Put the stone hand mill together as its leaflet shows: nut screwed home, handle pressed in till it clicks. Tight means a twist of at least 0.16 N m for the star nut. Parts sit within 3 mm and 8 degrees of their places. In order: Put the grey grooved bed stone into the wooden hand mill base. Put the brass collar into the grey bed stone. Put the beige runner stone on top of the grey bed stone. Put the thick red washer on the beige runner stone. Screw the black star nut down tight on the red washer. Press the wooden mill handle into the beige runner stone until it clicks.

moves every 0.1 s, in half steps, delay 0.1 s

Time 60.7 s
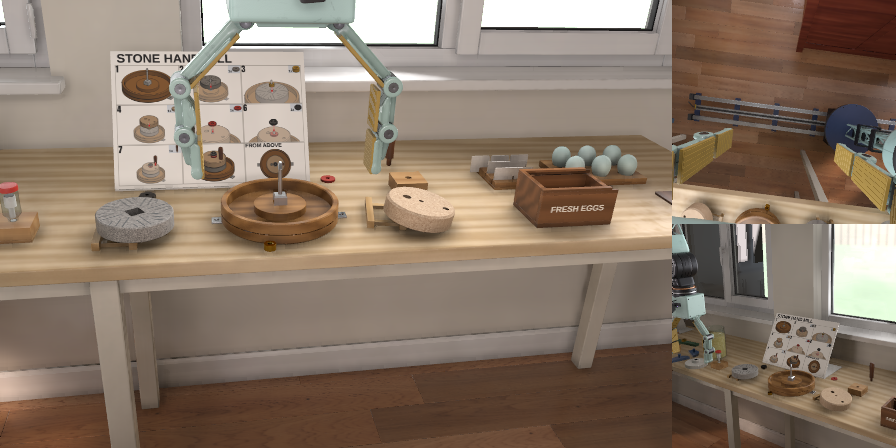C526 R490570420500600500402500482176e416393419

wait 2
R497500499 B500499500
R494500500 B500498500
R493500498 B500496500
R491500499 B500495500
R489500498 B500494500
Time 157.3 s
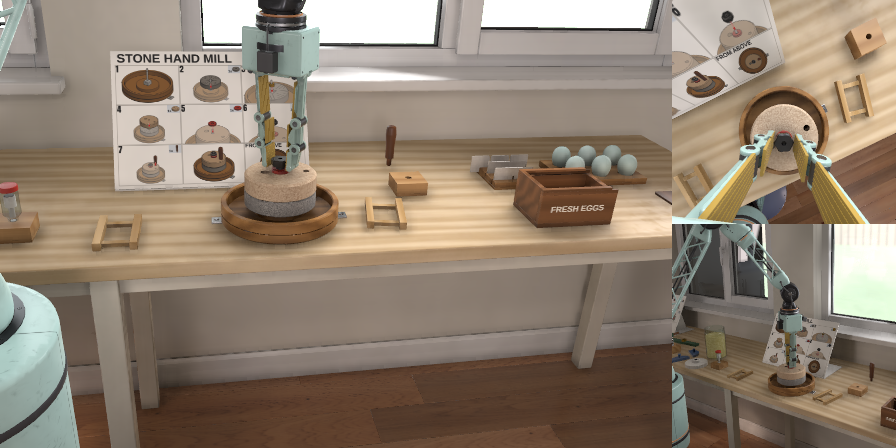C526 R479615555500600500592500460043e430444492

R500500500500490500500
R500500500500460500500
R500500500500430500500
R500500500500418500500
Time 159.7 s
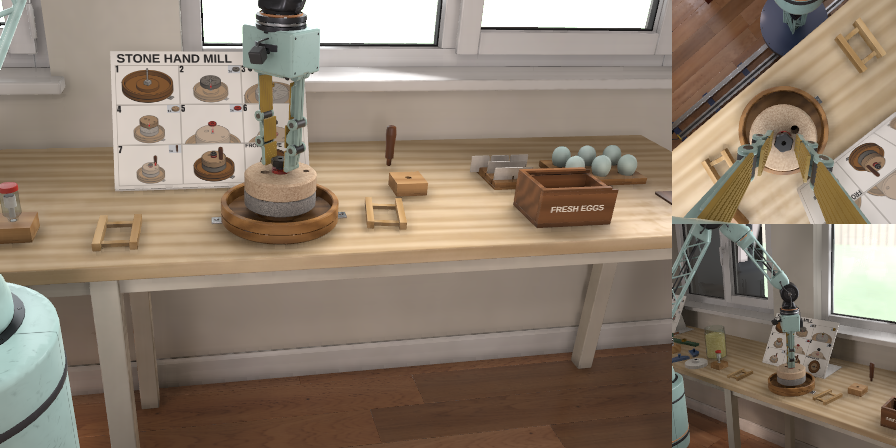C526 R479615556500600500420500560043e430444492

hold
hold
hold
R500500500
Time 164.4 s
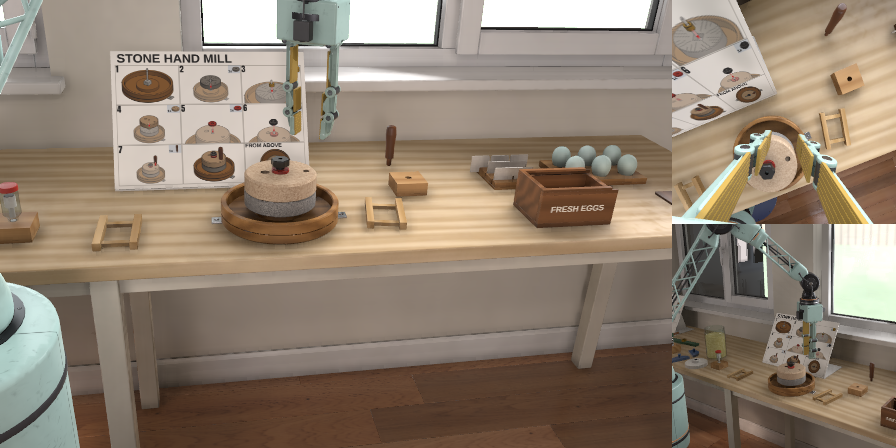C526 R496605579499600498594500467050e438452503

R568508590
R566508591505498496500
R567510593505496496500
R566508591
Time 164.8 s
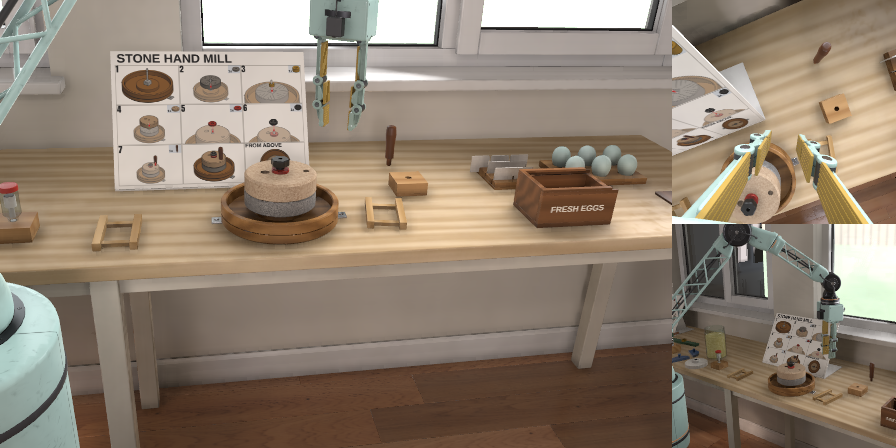C526 R510606598499600498595500469050e448466516

R568510590503496497500
R568508590
R569510592
R566510591506498498500
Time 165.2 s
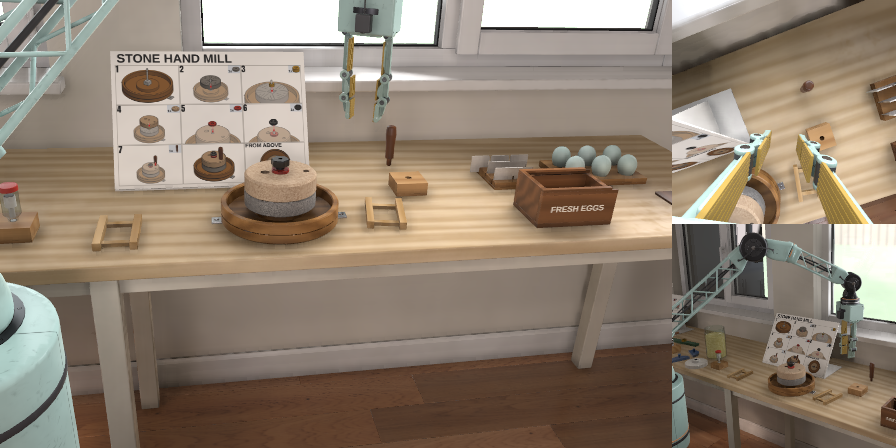C526 R524607617499600498595500470050e457484529

R565510587506496498500
R558510579
R549512567503498497500
R536518549
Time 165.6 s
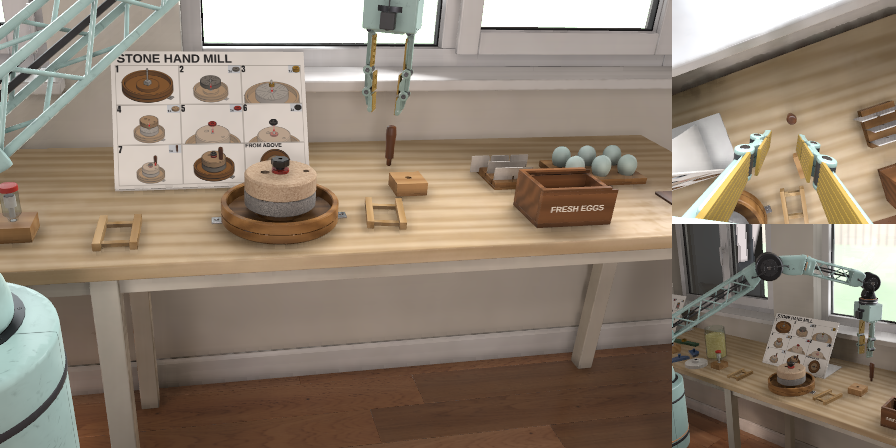C526 R536608633499600498596501472050e466506541

R524524532503498497500
R510522517
R503520508
R500514500
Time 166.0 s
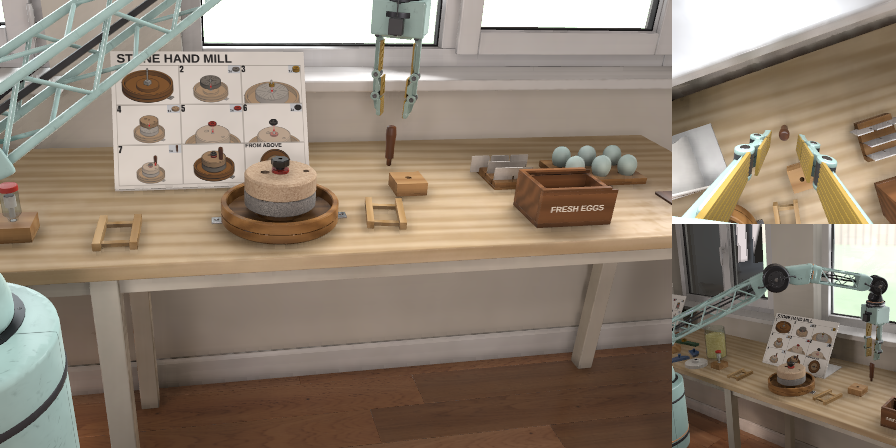C526 R539612637499600499596500473050e469513544

R500510500
hold
hold
hold
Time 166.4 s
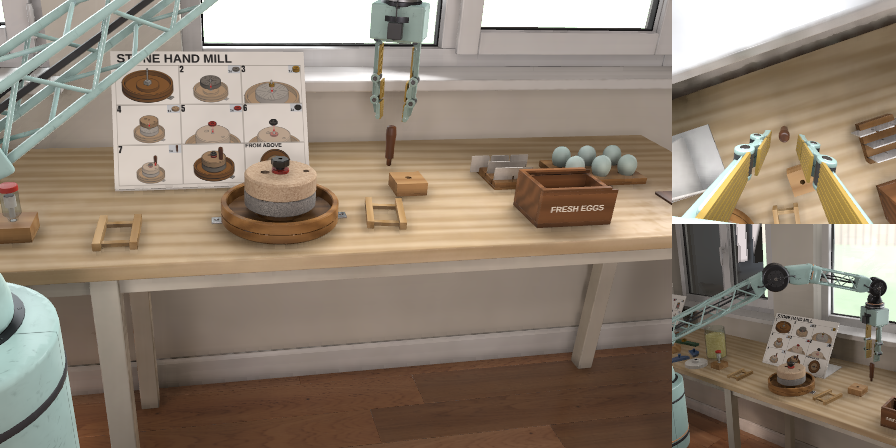C526 R539613637500600500596500473050e468512544

R501510502
R501524502
R500544500
R500556500
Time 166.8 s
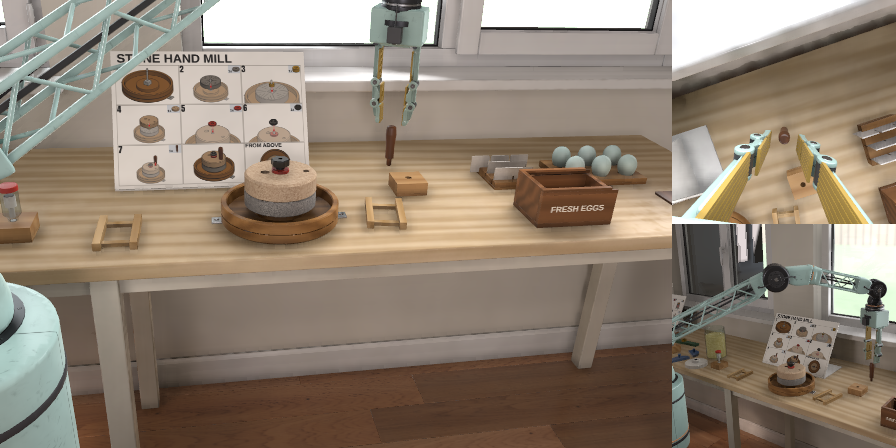C526 R539618637500600499596500473050e469514545

R500556500
R500548500
R500528500
R501516502
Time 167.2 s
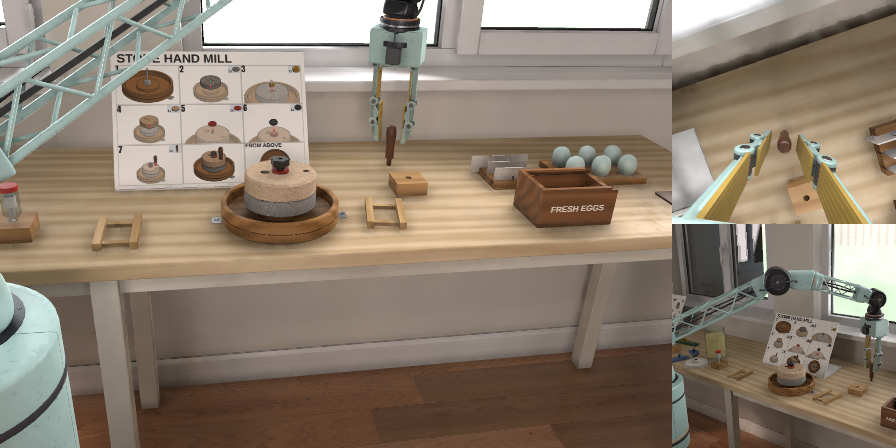C526 R539628637500600499596500473050e470517546

R500506500
hold
hold
R500500500500500500460
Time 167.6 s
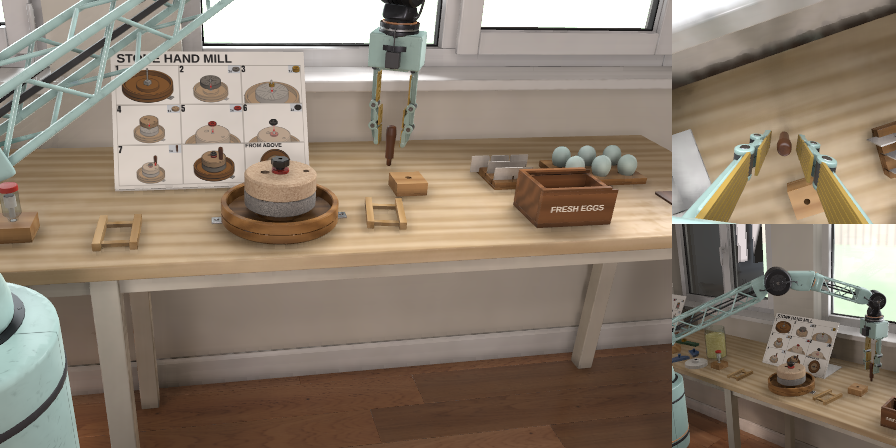C526 R539629637500600500596500473050e470517546

R500500500500500500460
R500500500500500500460
R500500500500500500460
R500500500500500500470
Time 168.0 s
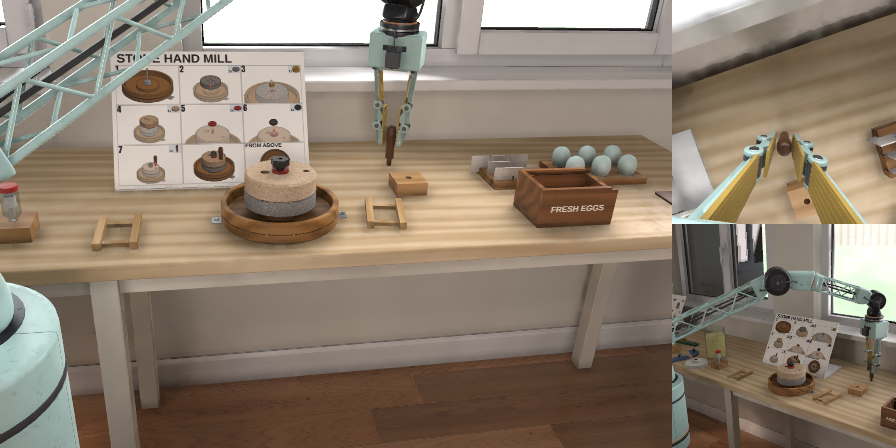C526 R539629637500600500596500473023e470517546

hold
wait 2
R500490500
R496480495
R490466483
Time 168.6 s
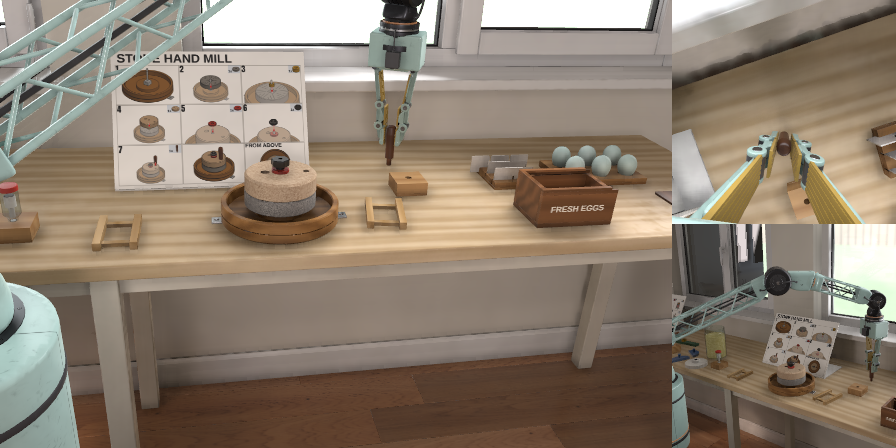C526 R539628637500600500596500473023e469516545

R480458467
R465454444
R454458425
R448464414
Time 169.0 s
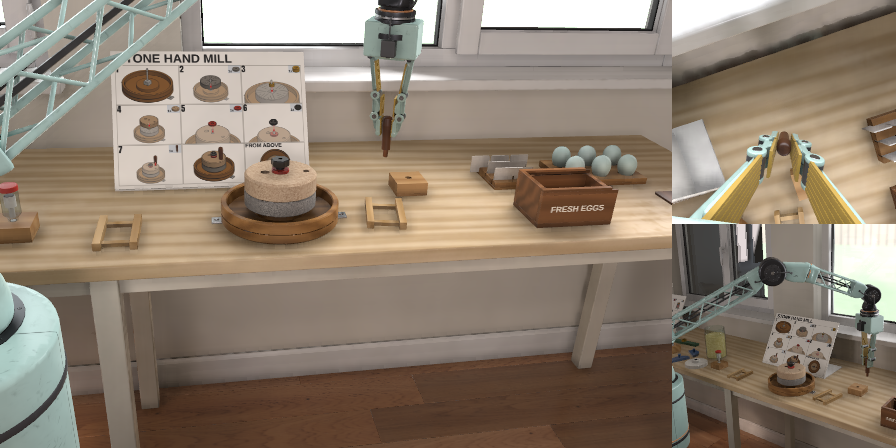C526 R533620628501600501596499473023e463496536

R448468413
R447472411
R447472411
R447472411
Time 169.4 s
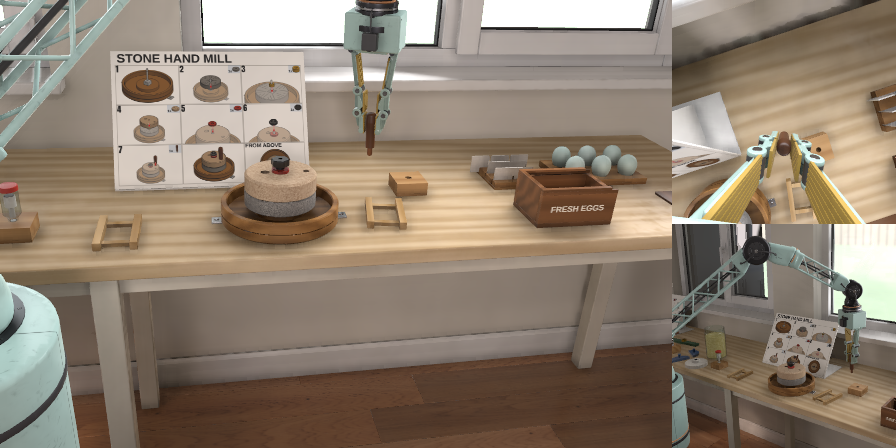C526 R522614610502600502596499473023e455475522

R447472411
R448474413
R446474413
R446472413
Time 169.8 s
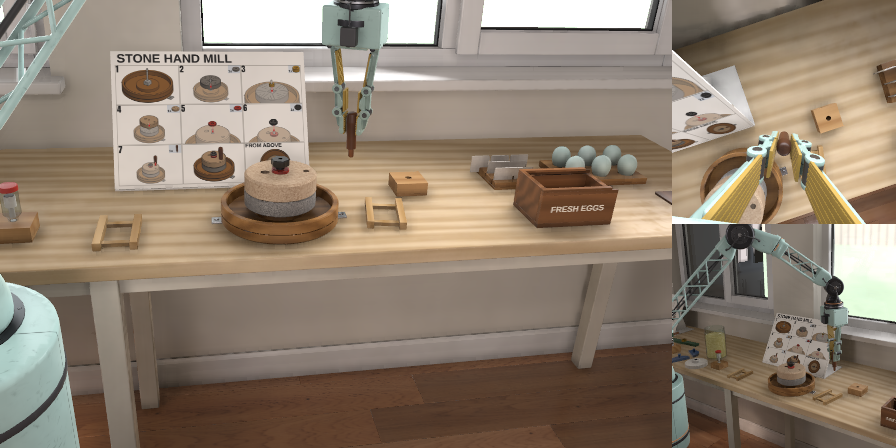C526 R511608590501600502596499473023e446460509

R448472413
R448474414
R450476418
R457478428
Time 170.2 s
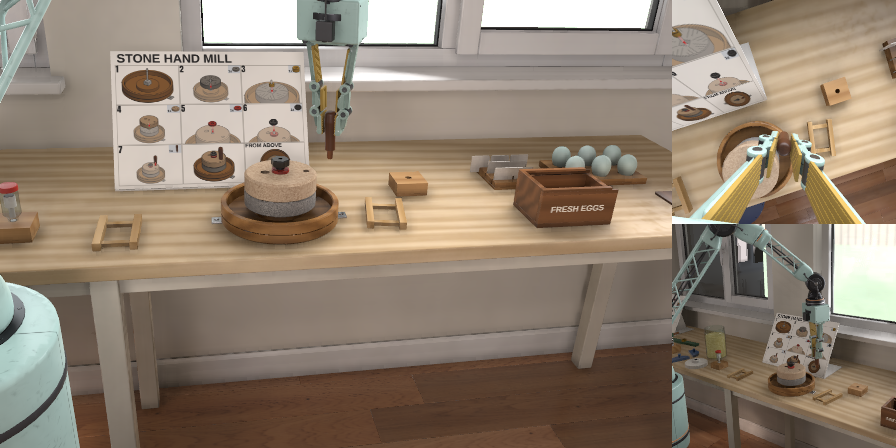C526 R499603572501600502596499473023e436447495

R466484440
R474492456
R480500469
R490508483
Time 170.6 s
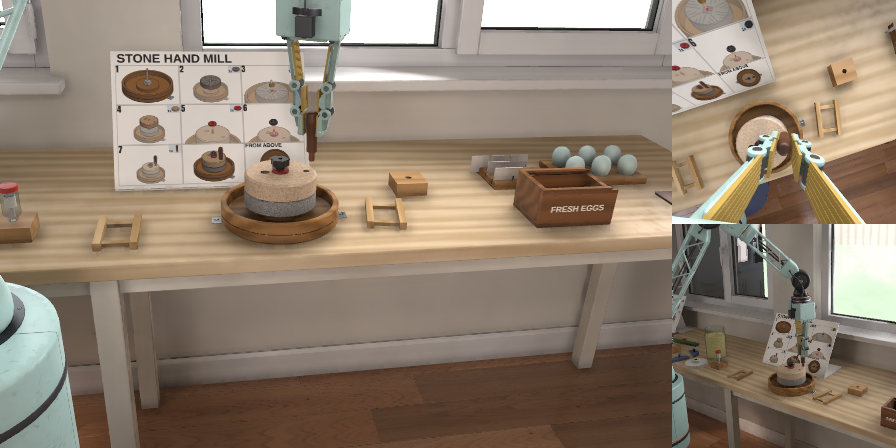C526 R492600560501600501596499473023e431442487

R495512491
R499510498
R500506500
R500504500
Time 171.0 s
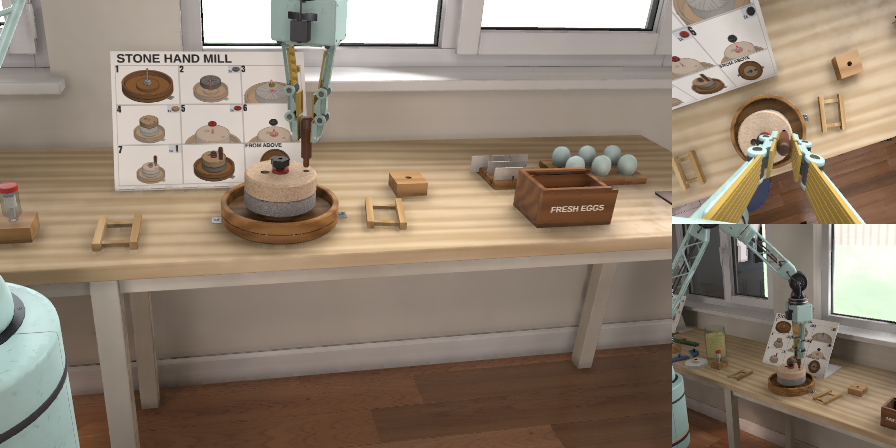C526 R491602558500600499596500473023e432443488

hold
hold
hold
R500502500
R500506500
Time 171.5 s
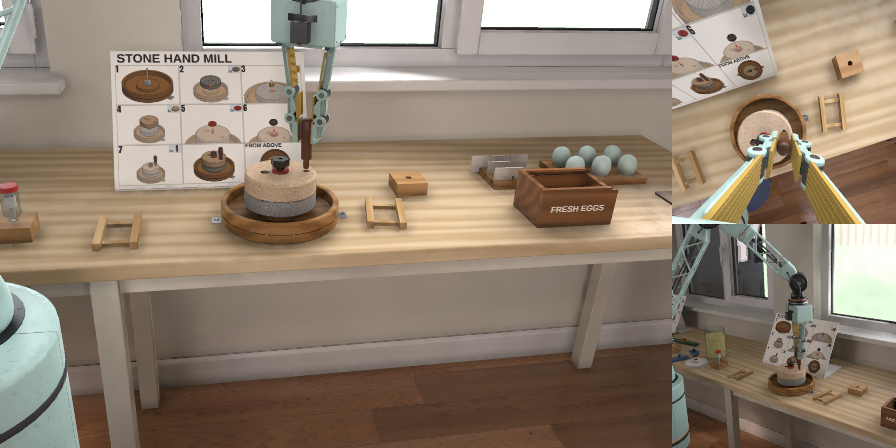C526 R491602558500600500596500473023e432443488

R501508502
R501508502
R500506500
R499506498
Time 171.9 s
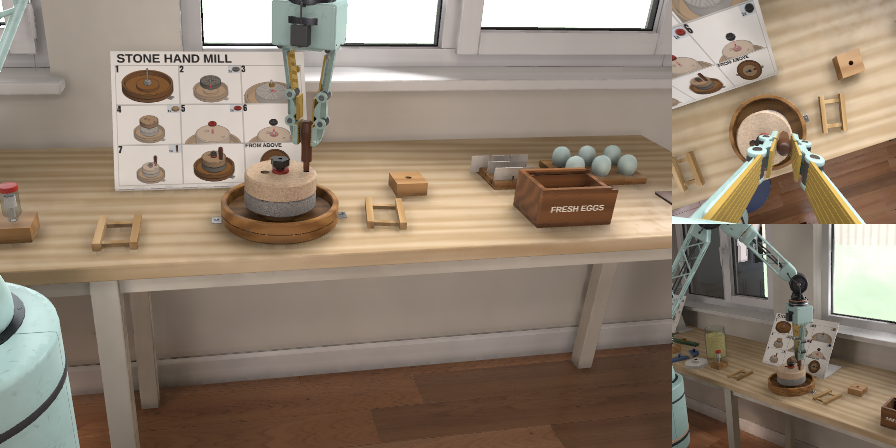C526 R491604558500600499596500473023e433444489

R499506498
R500508500
R500510500
R500510500
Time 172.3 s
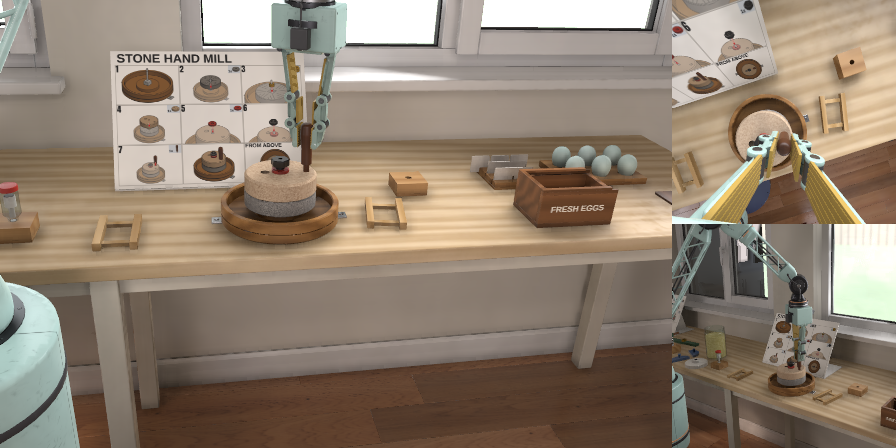C526 R491605558500600500596500473023e433444490

R500510500
R500510500
R500512500
R500510500
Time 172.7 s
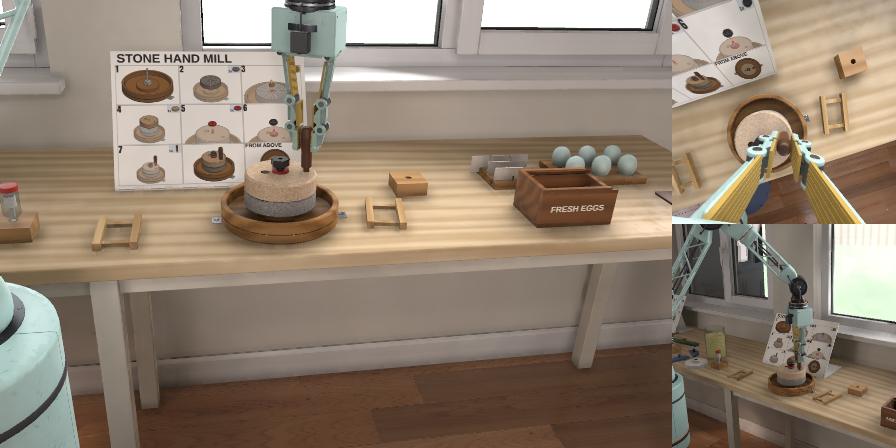C526 R491607558500600500596500473023e434444490

R500510500
R500510500
R500512500
R500512500
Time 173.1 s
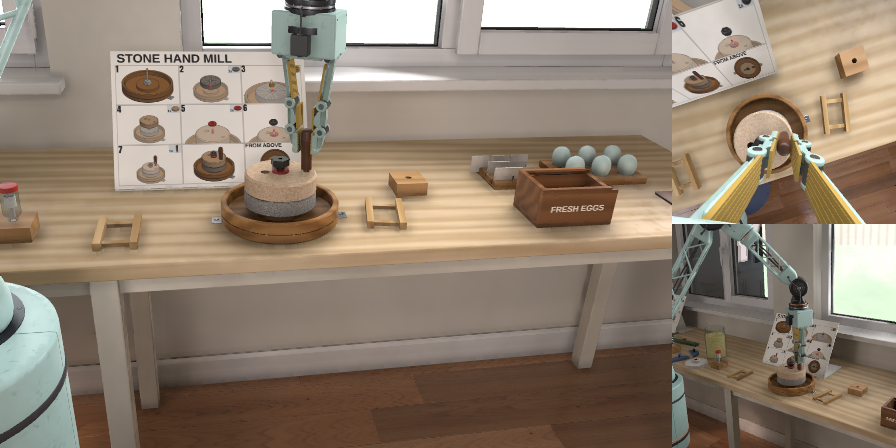C526 R491608558500600500596500473023e434445491

R500512500
R500514500
R500514500
R500512500
